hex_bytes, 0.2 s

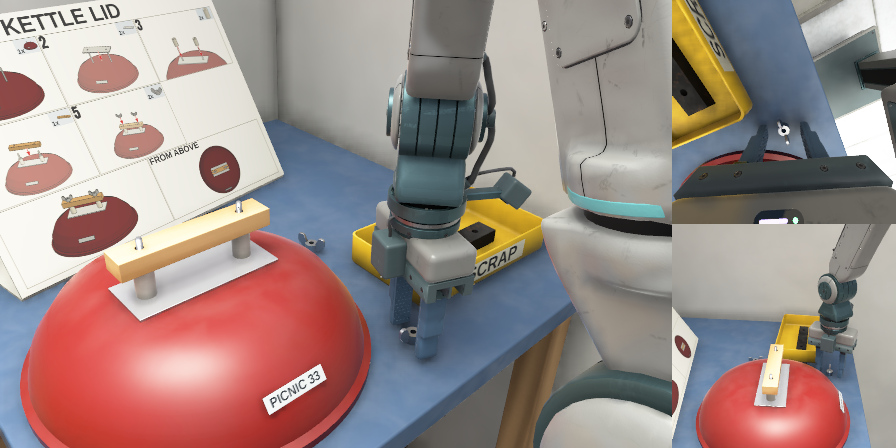R 87 392 483, 0 100 -1, 36 -1 -93, 46. Base. Camera 408, 1 49 87, 100 -2 0

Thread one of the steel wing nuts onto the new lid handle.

8047FC817800800800953800800800
